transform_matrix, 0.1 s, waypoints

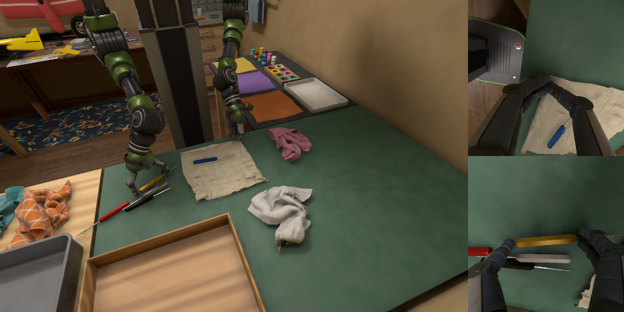R 431 -212 16, 0 0 -100, -49 87 0, 102, tips 0 -60 146, 12 59 147, -12 59 147. L 315 157 25, 9 0 -100, 98 17 9, 0, tips 0 5 146, 12 -2 147, -12 -3 147. Base. Camera 986 -65 600, -68 21 -70, 32 95 -4
right matrix: -0.869 -0.495 -0.003 0.431 -0.495 0.869 -0.002 -0.212 0.003 0.000 -1.000 0.016; gripper: 0.102; thumb: 0.000 -0.060 0.146; index: 0.012 0.059 0.147; middle: -0.012 0.059 0.147
left matrix: -0.169 0.981 0.091 0.315 0.986 0.169 -0.002 0.157 -0.017 0.089 -0.996 0.025; gripper: 0.000; thumb: 0.000 0.005 0.146; index: 0.012 -0.002 0.147; middle: -0.012 -0.003 0.147
base: 0.000 0.000 0.000

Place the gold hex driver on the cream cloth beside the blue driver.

right matrix: -0.877 -0.481 -0.002 0.431 -0.481 0.877 0.002 -0.213 0.001 0.003 -1.000 0.015; gripper: 0.093; thumb: 0.000 -0.056 0.146; index: 0.012 0.054 0.147; middle: -0.012 0.054 0.147
left matrix: -0.169 0.980 0.107 0.315 0.985 0.171 -0.004 0.157 -0.022 0.105 -0.994 0.025; thumb: 0.000 -0.023 0.127; index: 0.012 0.020 0.134; middle: -0.012 0.019 0.134
